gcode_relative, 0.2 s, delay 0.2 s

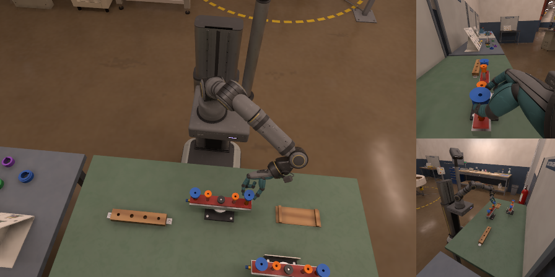R 516 180 169, 69 -23 -69, -31 -95 1, 15, tips 13 20 104, 14 59 105, 6 38 53. Base. Camera 900 58 1109, -54 -5 -84, -11 99 1

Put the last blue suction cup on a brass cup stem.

G91 G1 X0.2 Y-0.4 Z0.1 A0.0 B0.0 C0.0 S2.9
